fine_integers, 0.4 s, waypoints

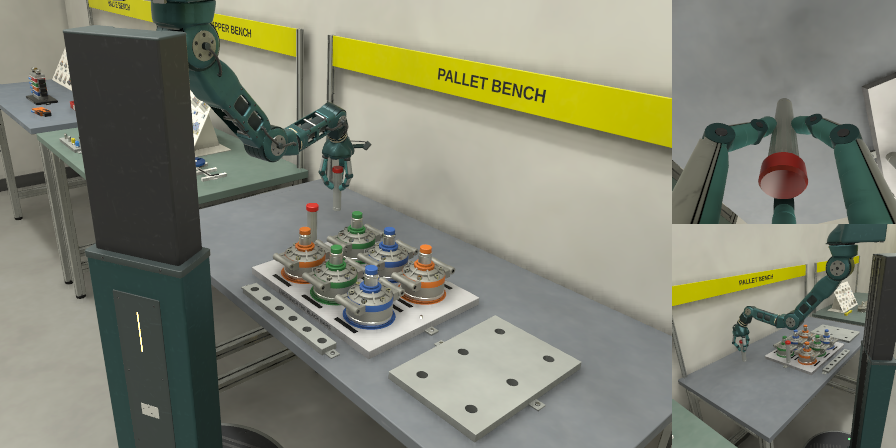R 611 -148 101, 0 0 -100, -100 -8 0, 19, tips 0 -18 152, 16 9 152, -15 9 152. Base. Camera -1043 -757 764, 85 32 -41, 36 -93 2
61141,-14760,10104,-23059,21298,-53,1930,0,-1806,15192,1560,900,15196,-1539,889,15196,0,0,0

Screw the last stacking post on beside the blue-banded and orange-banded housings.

55489,-15710,15359,-23637,20776,21,436,0,355,13989,-1222,-731,13208,1258,-752,13200,-35,0,0
